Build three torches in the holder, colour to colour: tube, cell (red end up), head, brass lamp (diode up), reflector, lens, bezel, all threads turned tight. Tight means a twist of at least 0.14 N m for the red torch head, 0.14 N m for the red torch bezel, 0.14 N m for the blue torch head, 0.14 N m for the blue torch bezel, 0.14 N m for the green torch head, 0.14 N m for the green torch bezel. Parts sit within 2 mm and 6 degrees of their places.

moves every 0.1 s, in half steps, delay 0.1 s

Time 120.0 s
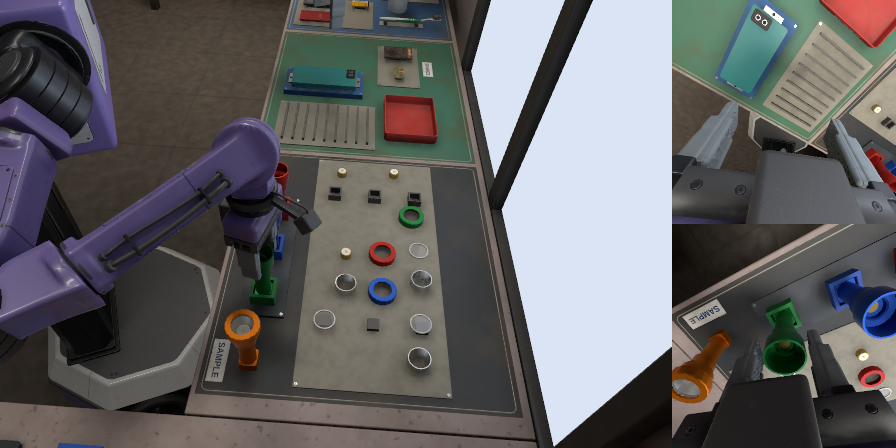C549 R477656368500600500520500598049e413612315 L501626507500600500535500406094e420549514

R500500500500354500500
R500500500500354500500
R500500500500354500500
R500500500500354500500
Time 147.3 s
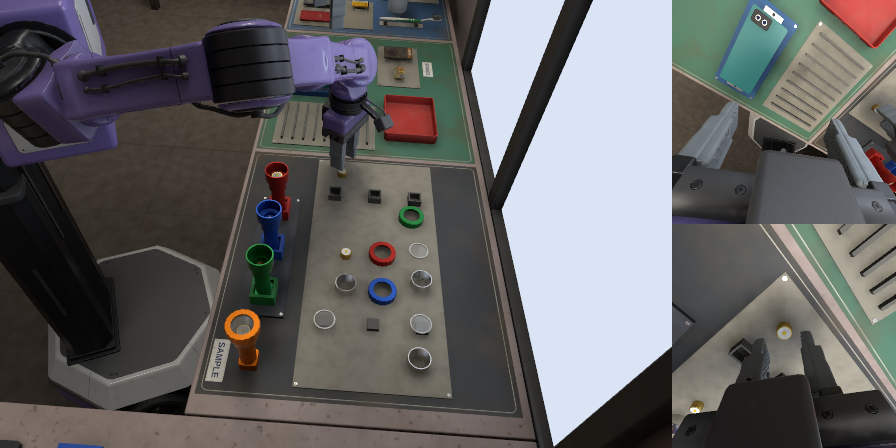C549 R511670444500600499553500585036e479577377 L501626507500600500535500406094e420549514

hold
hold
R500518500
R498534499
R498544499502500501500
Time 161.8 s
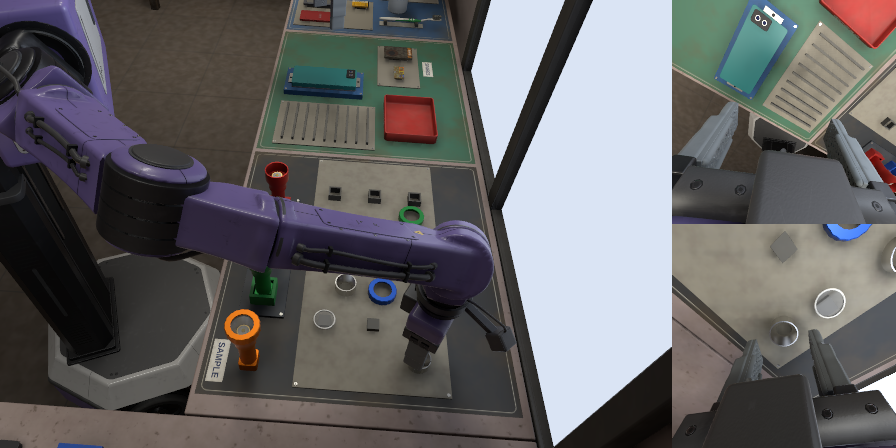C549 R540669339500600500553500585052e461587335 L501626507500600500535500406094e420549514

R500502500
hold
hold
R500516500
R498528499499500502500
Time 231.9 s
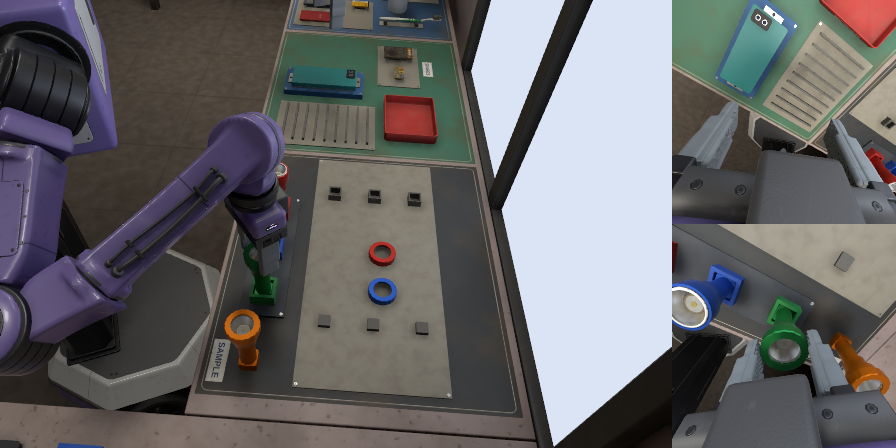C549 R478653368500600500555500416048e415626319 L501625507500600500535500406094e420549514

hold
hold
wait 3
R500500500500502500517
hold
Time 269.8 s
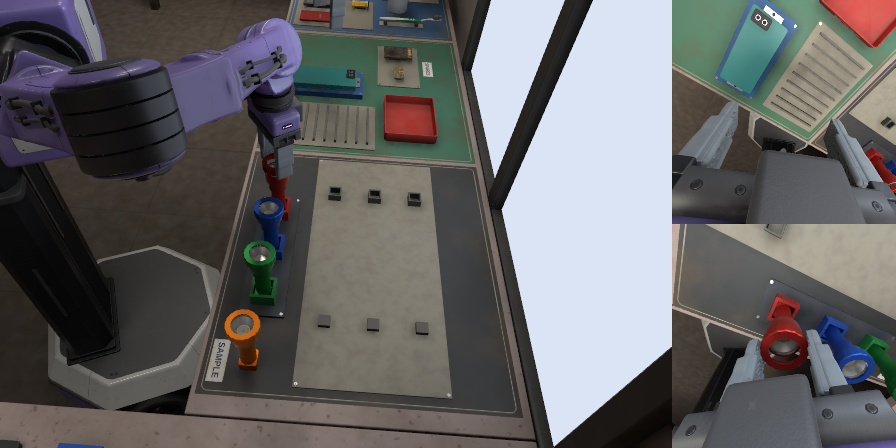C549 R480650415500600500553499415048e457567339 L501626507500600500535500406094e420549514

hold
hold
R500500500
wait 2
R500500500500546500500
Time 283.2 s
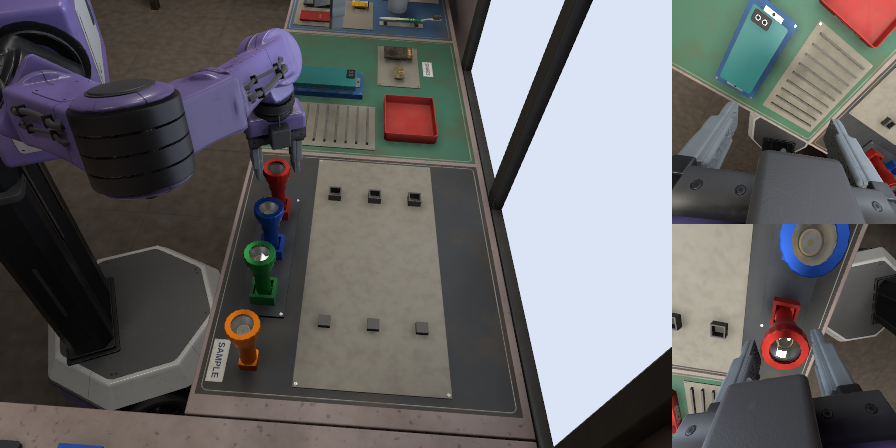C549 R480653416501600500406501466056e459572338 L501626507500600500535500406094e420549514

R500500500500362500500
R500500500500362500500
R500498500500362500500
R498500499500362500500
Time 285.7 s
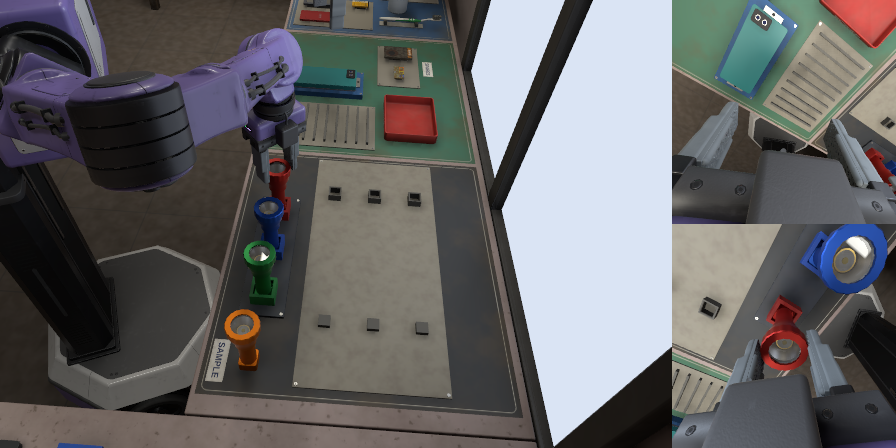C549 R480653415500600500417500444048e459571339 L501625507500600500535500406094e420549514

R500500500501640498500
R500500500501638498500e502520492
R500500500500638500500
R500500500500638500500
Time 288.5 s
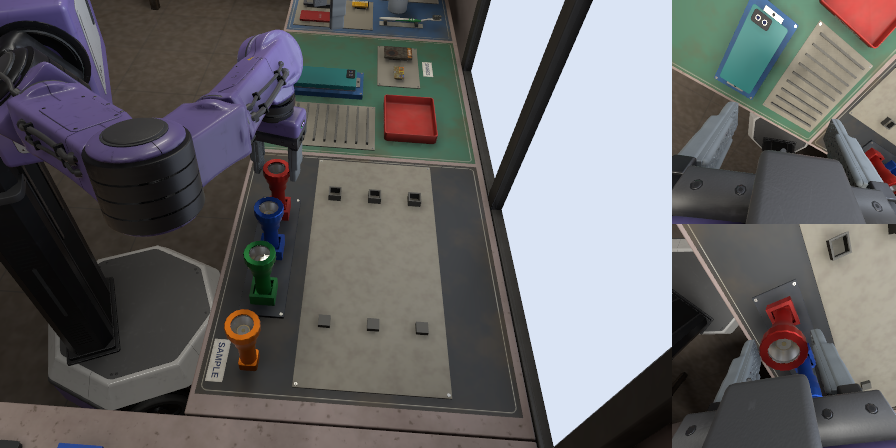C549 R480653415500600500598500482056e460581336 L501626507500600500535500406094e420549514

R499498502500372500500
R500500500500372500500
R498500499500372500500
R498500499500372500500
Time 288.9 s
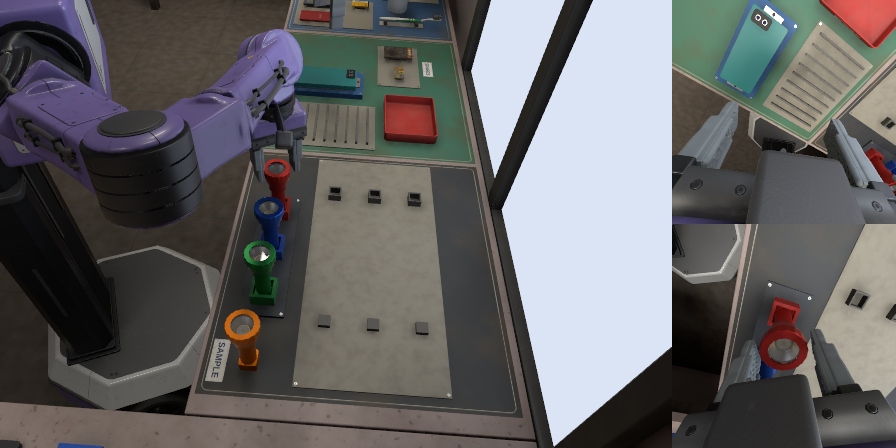C549 R480653416500600500586500552056e460579336 L501626507500600500535500406094e420549514

R500500500500372500500
R500500500500372500500
R500500500500372500500
R500498500500372500500
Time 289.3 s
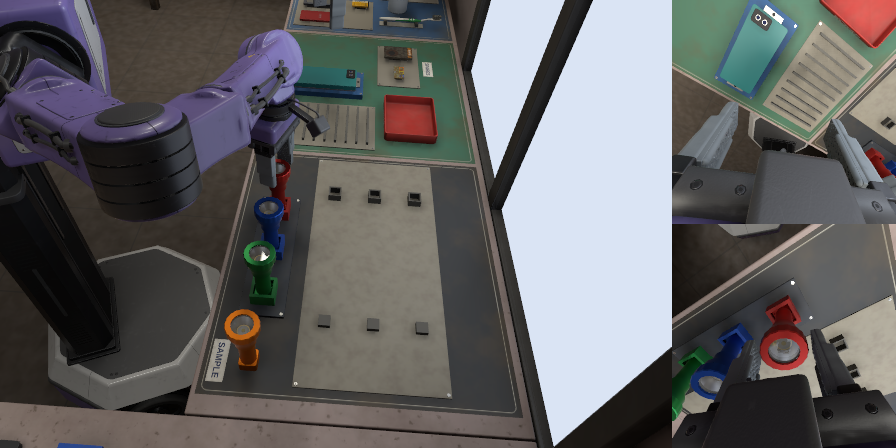C549 R480653415500600500530500596056e460577337 L501626507500600500535500406094e420549514

R500500500500372500500
R500500500500380500500
R500500500500414500500
R500500500500452500500
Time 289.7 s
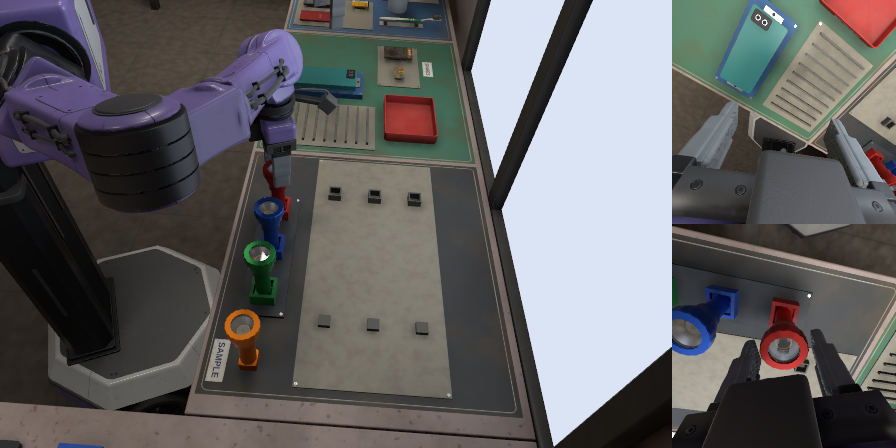C549 R480653415500600500461500592056e460575337 L501626507500600500535500406094e420549514

hold
hold
hold
hold
R500500500500540500488
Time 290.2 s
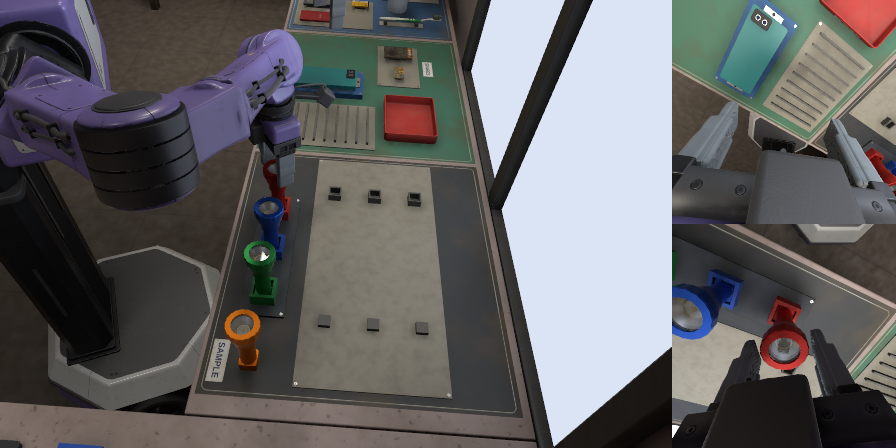C549 R480653415500600500448500586056e460575338 L501626507500600500535500406094e420549514

R500500500500580500500
R500500500501612498500
R500500500501624498494
R499500502500628500500
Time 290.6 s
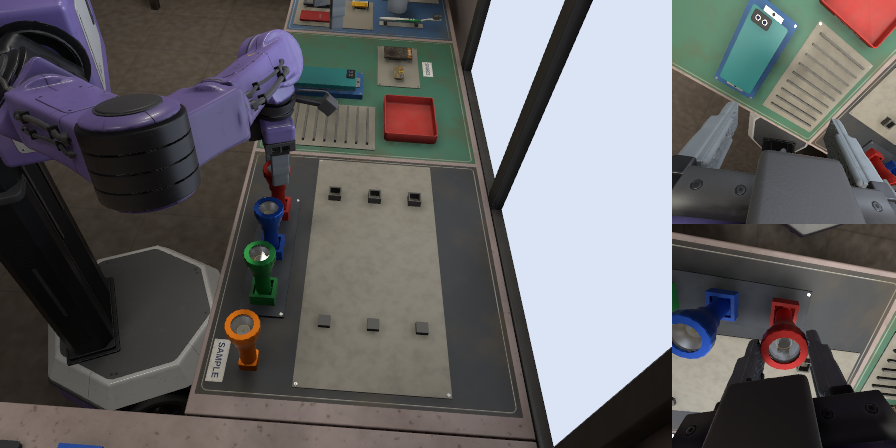C549 R480653415500600500480500598047e460575337 L501626507500600500535500406094e420549514

R499500502500628500500
R499500502500628500500
R500500500500626500500
R500500500501616498500
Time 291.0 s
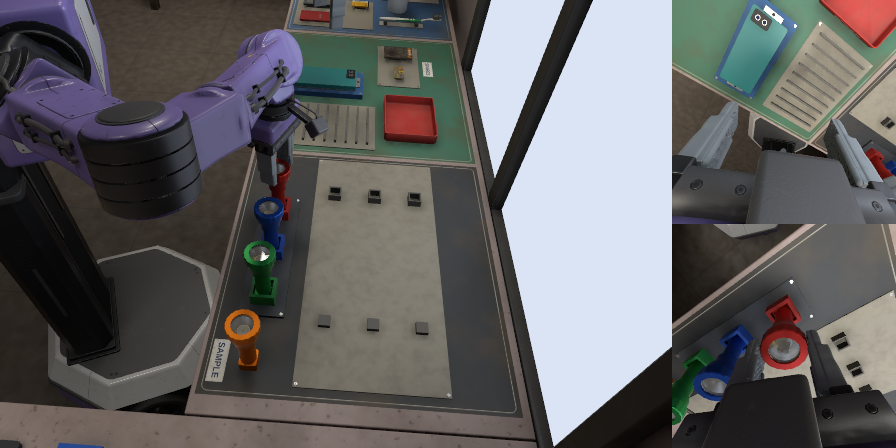C549 R480653415500600499550500587047e460577337 L501626507500600500535500406094e420549514

R500500500501604498500
R499500502501586498500
R499500502500566500500
R500500500500540500500
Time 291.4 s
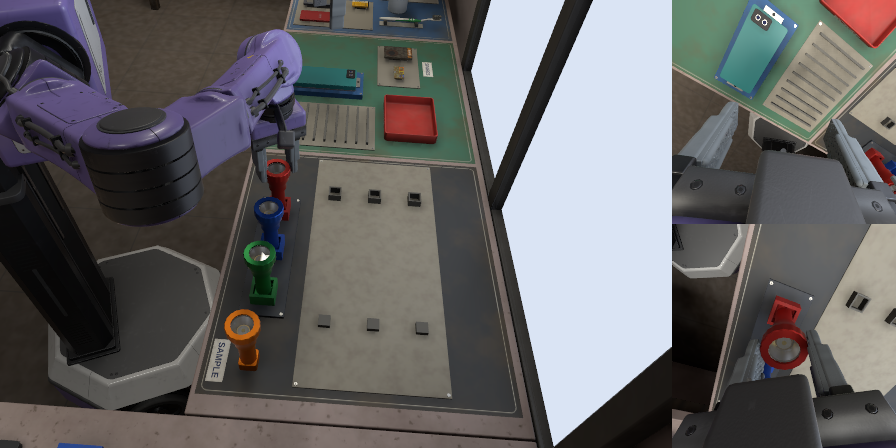C549 R480653415500600500590500543048e460578336 L501625507500600500535500406094e420549514

R500500500500522500500
hold
hold
hold
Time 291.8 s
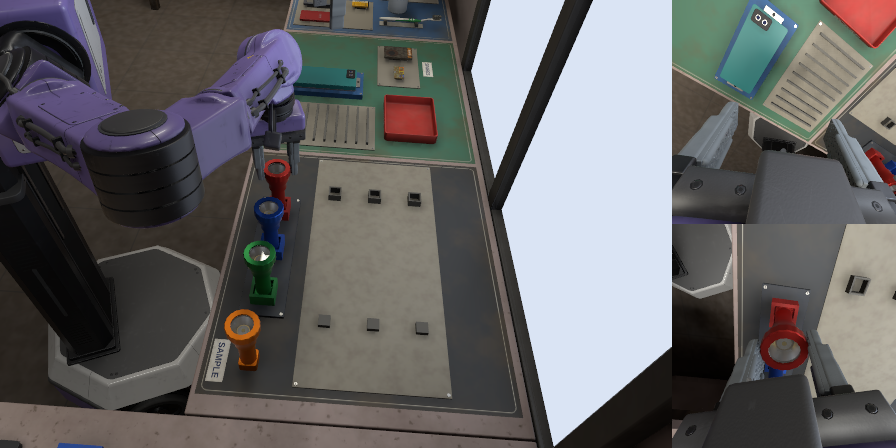C549 R480653415500600500596500527048e460579336 L501626507500600500535500406094e420549514

R500500500500502500522
hold
hold
hold
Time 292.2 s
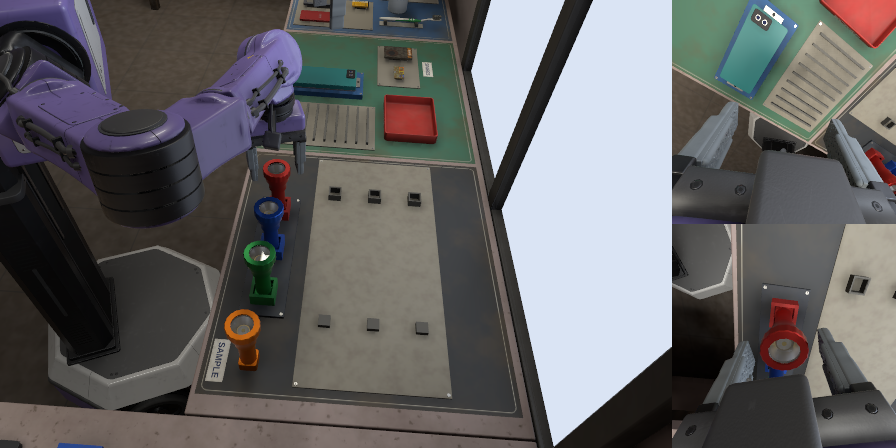C549 R480653415500600500597500526070e460579336 L501626507500600500535500406094e420549514

R500496500
R500484500
R500464500
R500438500
R503416499
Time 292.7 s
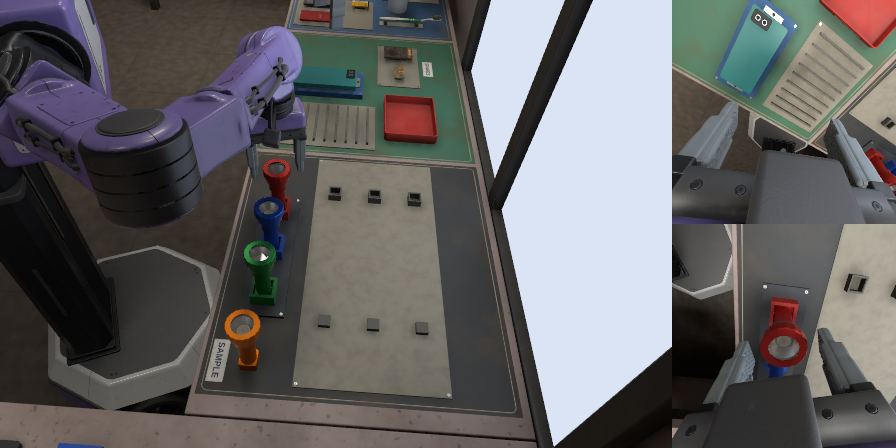C549 R480651415500600500597500526070e460578336 L501626507500600500535500406094e420549514

R513404498
R521406495
R530426496
R532452495
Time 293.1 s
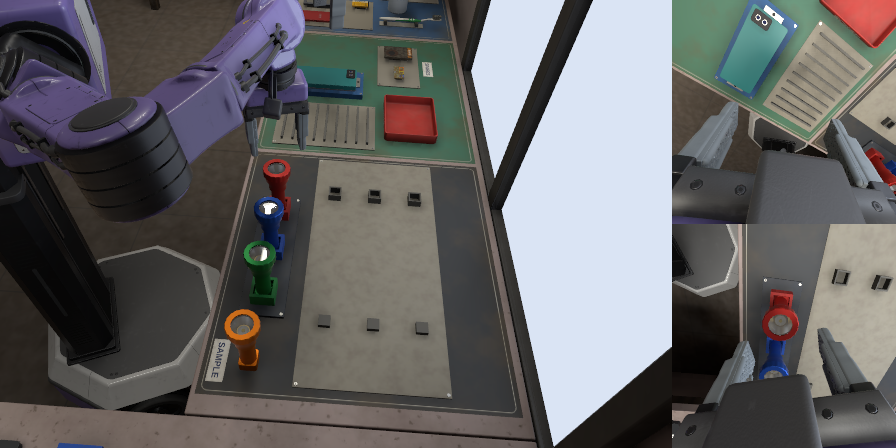C549 R482637415501600500597499526070e457575335 L501625507500600500535500406094e420549514

R525476495
hold
R505498498
hold
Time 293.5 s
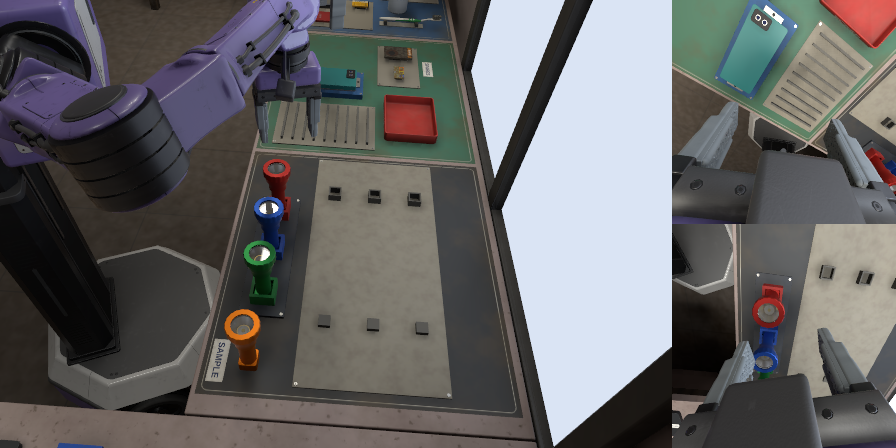C549 R486631414500600500597500526070e457572336 L501626507500600500535500406094e420549514

hold
hold
hold
hold
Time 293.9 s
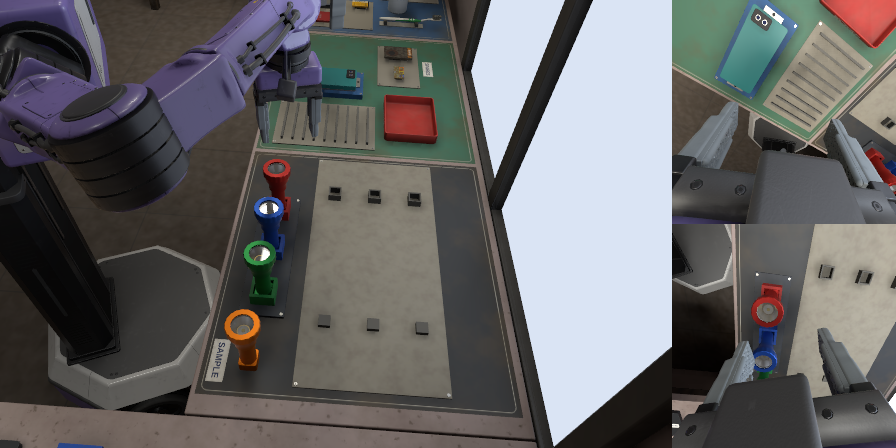C549 R486631414500600500597500526070e457572336 L501625507500600500535500406094e420549514

hold
hold
hold
hold
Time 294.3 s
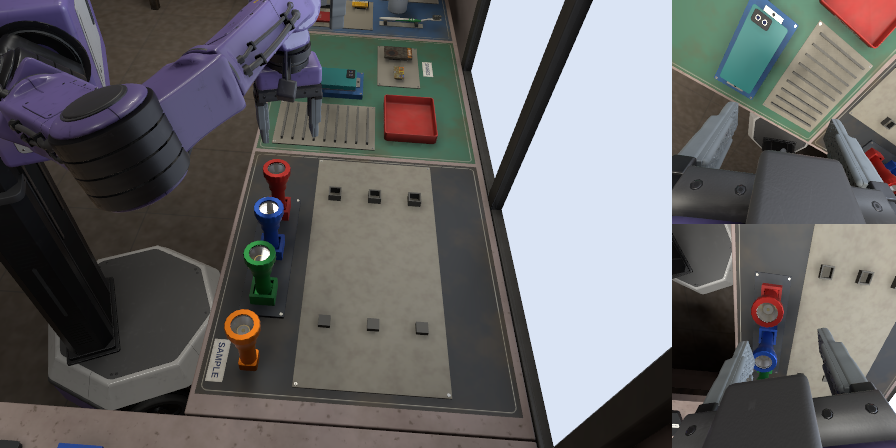C549 R486631414500600500597500526070e457572336 L501626507500600500535500406094e420549514

done
